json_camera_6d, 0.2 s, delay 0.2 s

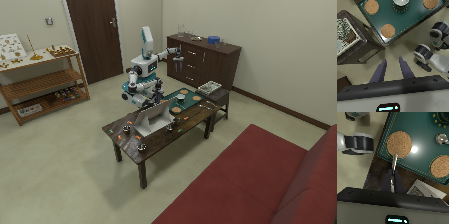R -111 -117 2148, -2 81 59, 86 32 -40, 9. L 135 -535 2469, 6 93 37, -95 17 -26, 45. Base. Camera 1245, 2 -81 -59
{"right": {"position": [-0.111, -0.117, 2.148], "rotation": [0.510, -0.498, 0.702, 0.860, 0.317, -0.400], "gripper": 0.009}, "left": {"position": [0.135, -0.535, 2.469], "rotation": [0.301, 0.338, -0.892, -0.952, 0.166, -0.258], "gripper": 0.045}, "base": [0.000, 0.000, 0.000]}

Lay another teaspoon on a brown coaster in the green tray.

{"right": {"position": [-0.048, -0.147, 2.207], "rotation": [-0.099, -0.592, 0.800, 0.995, -0.041, 0.093], "gripper": 0.000}, "left": {"position": [0.135, -0.535, 2.469], "rotation": [0.301, 0.337, -0.892, -0.952, 0.165, -0.259], "gripper": 0.045}, "base": [0.000, 0.000, 0.000]}
